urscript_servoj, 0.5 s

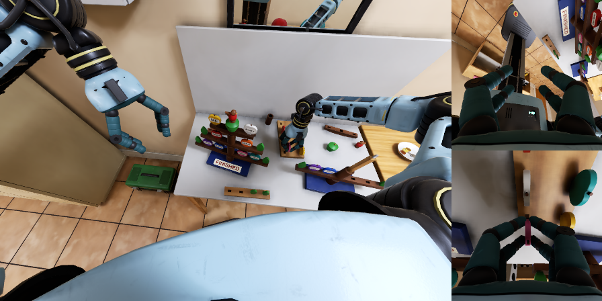R joints 85 70 -117 94 -87 66 -49, 400 -385 66, -16 5 -99, -31 -95 0, 1, tips 19 -7 130, 19 10 130, -19 10 130, -19 -8 130. L joints 92 42 -70 109 -56 105 15, 343 97 390, -37 -20 -91, 48 -88 0, 43, tips 19 29 131, 19 -30 131, -19 -30 131, -19 29 131. Torso joints 778. Base. Head -14 60. Camera 118 -17 661, 48 -12 -87, -24 -97 0
servoj([1.4911, 1.2131, -2.0466, 1.6384, -1.5154, 1.1466, -0.8589]) # right
rq_move(252) # right
set_thumb([0.019, -0.007, 0.130]) # right
set_index([0.019, 0.010, 0.130]) # right
set_middle([-0.019, 0.010, 0.130]) # right
set_ring([-0.019, -0.008, 0.130]) # right
servoj([1.6075, 0.7262, -1.2224, 1.8954, -0.9716, 1.8251, 0.2678]) # left
rq_move(157) # left
set_thumb([0.019, 0.029, 0.131]) # left
set_index([0.019, -0.030, 0.131]) # left
set_middle([-0.019, -0.030, 0.131]) # left
set_ring([-0.019, 0.029, 0.131]) # left
set_torso([0.778])
set_base([0.000, 0.000, 0.0000])
set_head([-0.2430, 1.0487])

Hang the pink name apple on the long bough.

servoj([1.5134, 1.2491, -2.0370, 1.6637, -1.5129, 1.1775, -0.8444]) # right
rq_move(255) # right
set_thumb([0.019, 0.015, 0.116]) # right
set_index([0.019, -0.026, 0.104]) # right
set_middle([-0.019, -0.026, 0.105]) # right
set_ring([-0.019, 0.026, 0.105]) # right
set_middle([-0.019, -0.029, 0.131]) # left
set_base([0.000, 0.000, 0.0001])
